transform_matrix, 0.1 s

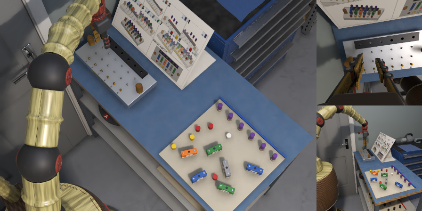R 549 493 133, 1 1 -100, -1 -100 -1, 34. Camera 185 -399 1658, 22 33 -92, 80 -60 -3
matrix: 1.000 -0.005 0.006 0.549 -0.005 -1.000 0.008 0.493 0.006 -0.008 -1.000 0.133; gripper: 0.034

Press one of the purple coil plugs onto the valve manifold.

matrix: 1.000 -0.006 0.006 0.564 -0.006 -1.000 0.000 0.443 0.006 0.000 -1.000 0.130; gripper: 0.029
